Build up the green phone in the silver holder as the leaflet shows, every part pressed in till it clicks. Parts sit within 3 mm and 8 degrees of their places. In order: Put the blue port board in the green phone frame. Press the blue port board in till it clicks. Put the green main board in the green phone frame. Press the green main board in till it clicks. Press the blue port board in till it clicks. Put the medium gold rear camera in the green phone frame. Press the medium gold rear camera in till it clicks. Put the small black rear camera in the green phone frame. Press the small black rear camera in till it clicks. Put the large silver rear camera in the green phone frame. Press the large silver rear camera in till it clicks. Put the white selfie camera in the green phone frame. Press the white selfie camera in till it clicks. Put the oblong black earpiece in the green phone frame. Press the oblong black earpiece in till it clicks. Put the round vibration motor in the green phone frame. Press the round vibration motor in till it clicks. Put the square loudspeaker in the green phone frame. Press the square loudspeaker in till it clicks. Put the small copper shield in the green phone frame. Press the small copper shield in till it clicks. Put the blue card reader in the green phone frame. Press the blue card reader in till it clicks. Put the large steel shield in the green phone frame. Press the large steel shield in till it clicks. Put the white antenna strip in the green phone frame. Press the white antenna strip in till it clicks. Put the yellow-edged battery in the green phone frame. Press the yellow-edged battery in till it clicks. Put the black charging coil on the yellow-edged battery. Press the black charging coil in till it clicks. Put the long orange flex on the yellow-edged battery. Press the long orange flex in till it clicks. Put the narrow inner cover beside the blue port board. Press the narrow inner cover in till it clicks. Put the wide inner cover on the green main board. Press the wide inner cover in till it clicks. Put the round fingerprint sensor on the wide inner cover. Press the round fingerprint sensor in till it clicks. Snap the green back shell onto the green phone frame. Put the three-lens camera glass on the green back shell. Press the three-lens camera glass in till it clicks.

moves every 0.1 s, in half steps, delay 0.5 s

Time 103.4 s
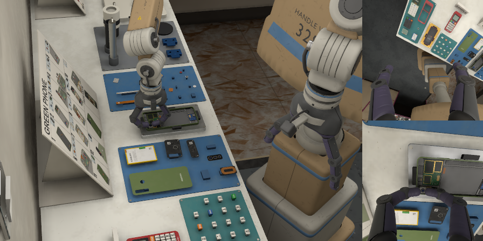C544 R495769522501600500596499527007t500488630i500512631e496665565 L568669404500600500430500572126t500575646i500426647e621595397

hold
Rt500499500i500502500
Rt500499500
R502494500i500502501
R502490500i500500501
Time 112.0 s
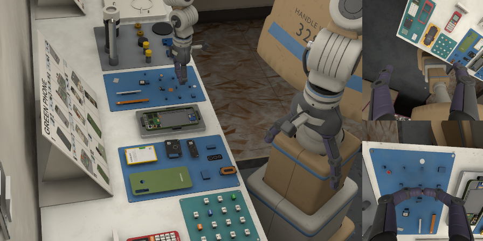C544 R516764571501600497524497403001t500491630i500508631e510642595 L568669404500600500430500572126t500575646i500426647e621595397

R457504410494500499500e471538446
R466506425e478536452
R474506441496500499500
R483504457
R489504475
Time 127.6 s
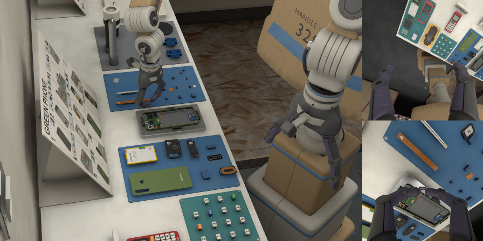C544 R494764542502600504557496582009t500487630i500512631e500656580 L567669404500600500430500572126t500575646i500426647e621595397

R500502482500456500500
R501502486500466500500
R500500492500480500500
R501500496500490502500
hold
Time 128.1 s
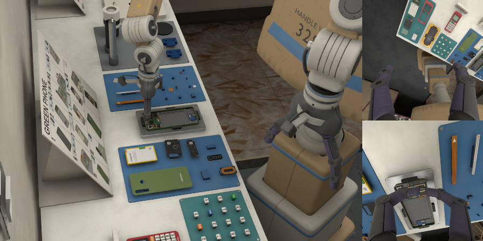C544 R493765534500600505495495600009t500487630i500512631e497660572 L568669404500600500430500572126t500575646i500426647e621595397

R504498501500498500500
hold
hold
hold
hold
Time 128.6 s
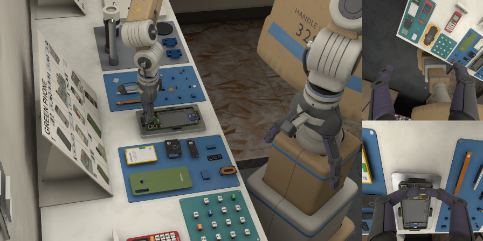C544 R492766531498600505473494596009t500487630i500512631e497662569 L568669404500600500430500572126t500575646i500426647e621595397

hold
R502504500500502500500
R502510500500504500500
R504510499500504502500
R504506499
R504502501
R502500500t500502499i500496498
Rt500501500i500499500
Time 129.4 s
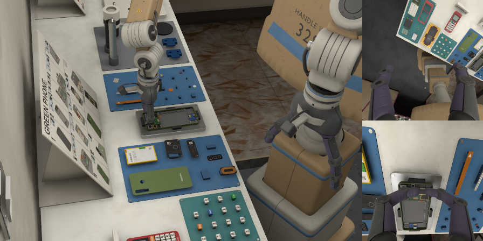C544 R492767531499600505474494596009t500487630i500512631e497662569 L568669404500600500430500572126t500575646i500426647e621595397

Rt500499500i500501500
Rt500496500i500504500
hold
Rt500498500
Rt500499500
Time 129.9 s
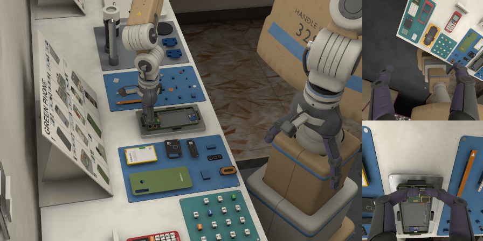C544 R492769531498600505475494597009t500487630i500512631e497663569 L568669404500600500430500572126t500575646i500426647e621595397

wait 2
R502494500
R502488500
R502482500
R504480501t500505500i500495500
R506486501
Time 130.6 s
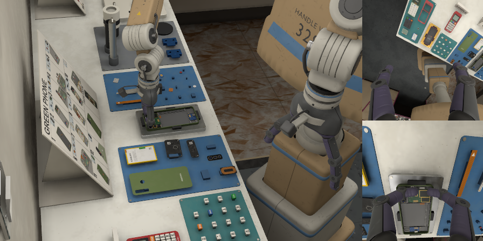C544 R492769531498600505475494597017t500483630i500516631e497663569 L568669404500600500430500572126t500575646i500426647e621595397

R506492501t500505500i500495500
R505496503t500503501i500495500
R505496503t500503501i500495500
Rt500503500i500495500
Rt500504500i500495500
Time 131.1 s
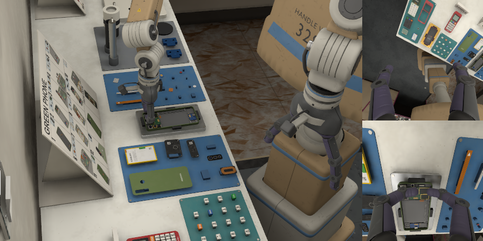C544 R492766532498600505475494597013t500485630i500514631e497662570 L568669404500600500430500572126t500575646i500426647e621595397

Rt500504500
Rt500502500i500499500
Rt500502498i500496497
Ri500495497
hold
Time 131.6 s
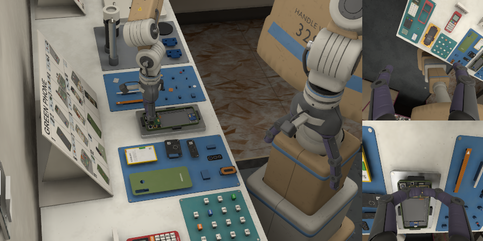C544 R493766532498600505475494597000t500491630i500507631e497661570 L568669404500600500430500572126t500575646i500426647e621595397

hold
R496506499500500498500
R492516498
R496516499
R500510500
R502508500i500497498
R504510501t500501499
R504512501t500502499i500495497
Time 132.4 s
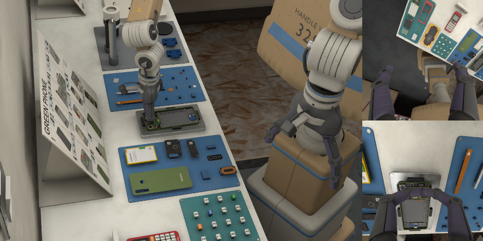C544 R492767532499600505475495597000t500492630i500505630e497662570 L568669404500600500430500572126t500575646i500426647e621595397

R504514501t500503500i500494498
hold
R503512503
hold
hold
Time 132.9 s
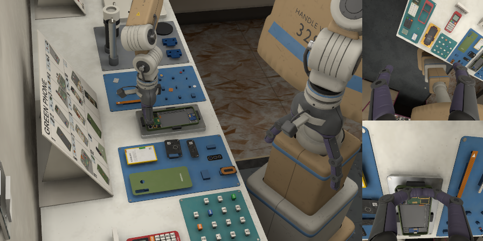C544 R492770532499600505475495597000t500493628i500505629e497664568 L568669404500600500430500572126t500575646i500426647e621595397

R503506503t500501501i500495500
R503498503t500497502i500501501
R503488503t500493502i500507501
R505478505t500493502i500508501
R512474521t500495501i500507501
R521478544498500500500
R531482571
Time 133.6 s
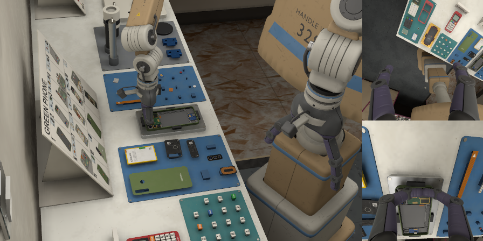C544 R492770532499600506475494597000t500493628i500505629e497664568 L568669404500600500430500572126t500575646i500426647e621595397

R538486588498500500500
R543490602498502500500
R546492607496502499500
R546494605
R546498605496500499500
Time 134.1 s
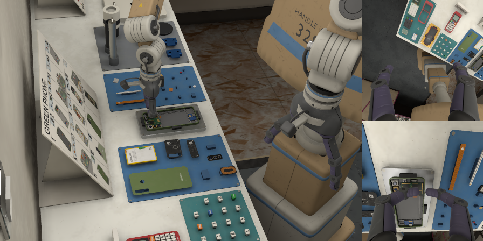C544 R494766538499600505475495597011t500486630i500513631e498660574 L568669404500600500430500572126t500575646i500426647e621595397

R547502609
R546504607496500499500
R540506595
R534508579498502502500
R527508561
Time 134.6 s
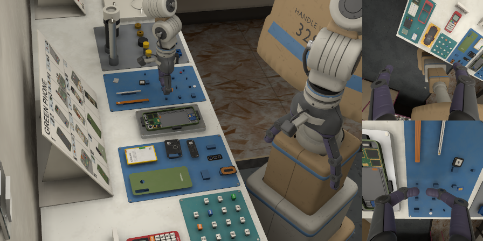C544 R505764564500600503476497597012t500486630i500514631e506648591 L568669405500600500430500572126t500575646i500426647e621595397

R519506543
R514506528498500500500
R511504517
hold
hold
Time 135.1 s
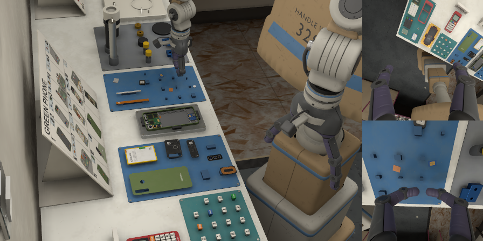C544 R515767589500600501476499597012t500486630i500514631e511640596 L568669405500600500430500572126t500575646i500426647e621595397

hold
hold
hold
R502508498
R503520497
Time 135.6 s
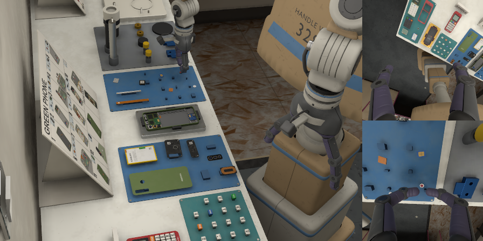C544 R518768594500600500476500597012t500486630i500514631e511642596 L568669404500600500430500572126t500575646i500426647e621595397

R502522498
R502518500
R502510500
R502504498
R502500500
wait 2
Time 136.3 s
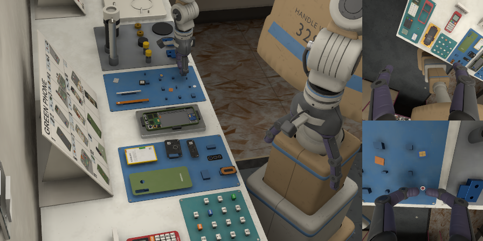C544 R518772594500600500476500597012t500486630i500514631e511645596 L568669404500600500430500572126t500575646i500426647e621595397

Rt500506500i500495500
hold
Ri500495500
Rt500499499i500499499
Rt500501498i500495497
Rt500502498i500494496
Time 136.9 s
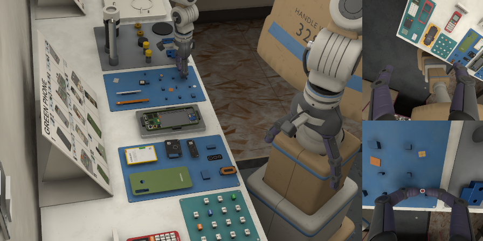C544 R518774594500600500476500597012t500486630i500514631e510647595 L568669404500600500430500572126t500575646i500426647e621595397

Ri500495498
hold
hold
R502490500
R502480500
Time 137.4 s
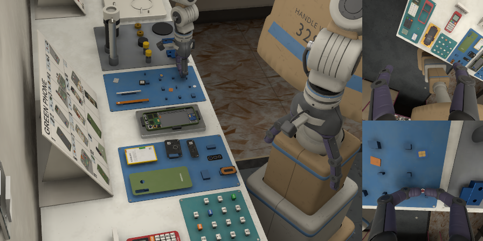C544 R518774594500600500476500597005t500489630i500510630e510647595 L568669404500600500430500572126t500575646i500426647e621595397

R502468498
R503462495
R506466473
R512474445498500500500
R517480416494500499500
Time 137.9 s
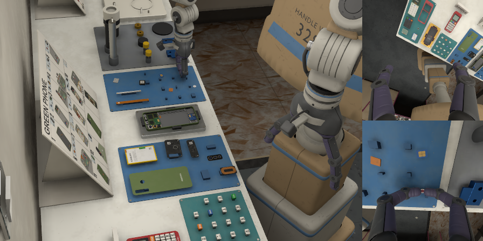C544 R518773594500600500476500597004t500489630i500510631e510647595 L568669404500600500430500572126t500575646i500426647e621595397

R520482394492498498500
R522486376492498498500
R523490368492498498500
R523496368491498496500
R524500372491498496500e473562457
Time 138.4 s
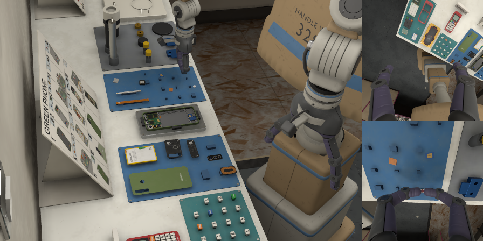C544 R519766588500600499476501597004t500489630i500510631e511640597 L568669404500600500430500572126t500575646i500426647e621595397

R522504384492498498500
R516506399494498499500
R515508423496500499500
R512506445496500499500
R509504467
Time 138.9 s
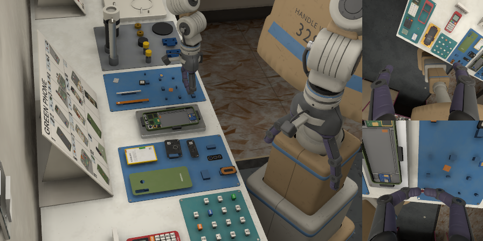C544 R523763556502600492475508596004t500489630i500510631e508647593 L568669404500600500430500572126t500575646i500426647e621595397

R506504481
hold
hold
hold
hold
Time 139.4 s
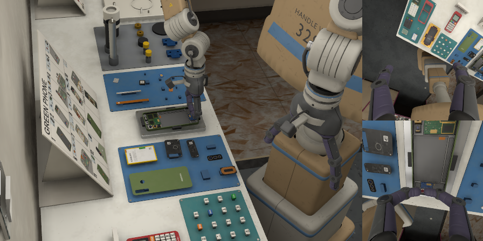C544 R527765533504599487474513596004t500489630i500510631e502661581 L567669404500600500430500572126t500575646i500426647e621595397

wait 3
R502504500
R502512500498500500500
R502512500
R502508500
R502504500
Ri500496498
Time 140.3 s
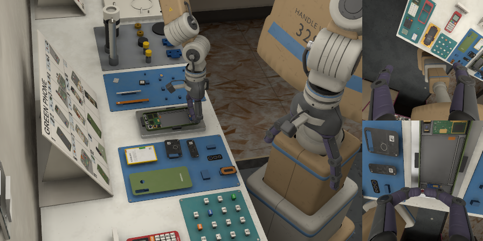C544 R528766530504599487474514596004t500489630i500510631e502662579 L568669404500600500430500572126t500575646i500426647e621595397

Rt500501499i500499499
Rt500499500i500501500
Rt500496500i500503500
Ri500504500
hold
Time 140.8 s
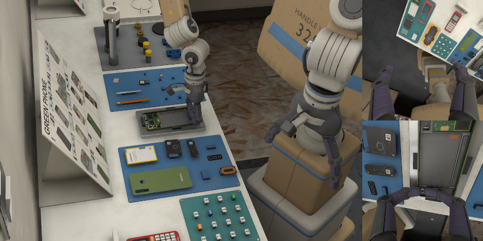C544 R527769530504599486474515595004t500489630i500510631e502664579 L568669404500600500430500572126t500575646i500426647e621595397

hold
hold
hold
R504494501
R504490501
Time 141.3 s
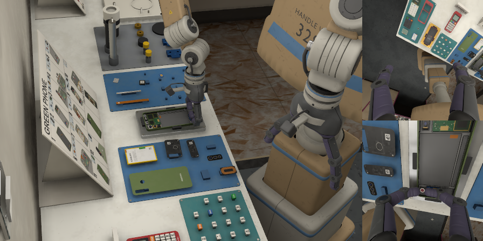C544 R527769530504599486474515595010t500486630i500512631e502664579 L568669404500600500430500572126t500575646i500426647e621595397

R502484498
R502482498500496500500t500506500i500495500
R502486500500486502500
R503492503502476502500i500495500
R505494503502462500500t500504500i500495500
R505496503502452500500t500503500i500495500
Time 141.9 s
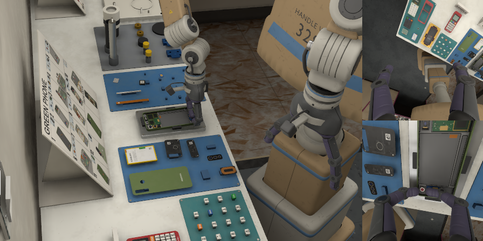C544 R528769530504599486474515595012t500485630i500514631e502663579 L568669404500600500430500572126t500575646i500426647e621595397

R505496503502444502500t500503500i500495500
R507496506503442503500t500500499i500498499
R507498506503448503500t500502499i500496498
R505498503502454502500
R505498503500464500500i500496498
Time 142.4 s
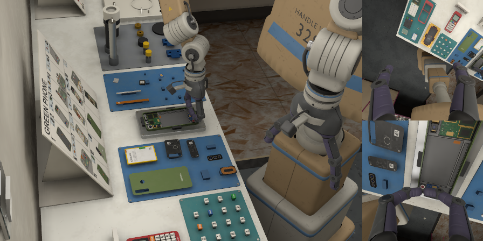C544 R528766531506599488458514590001t500491630i500509631e502662579 L568669404500600500430500572126t500575646i500426647e621595397

R503498503500474500500t500502499e492496488
R502498500502486500500
R502498500502492502500
hold
hold
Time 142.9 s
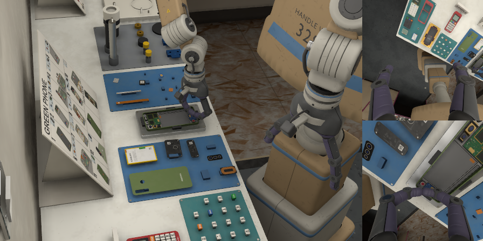C544 R529766532509599493421511561000t500493630i500506631e500663576 L568669404500600500430500572126t500575646i500426647e621595397

hold
hold
Rt500501499i500497498
hold
hold
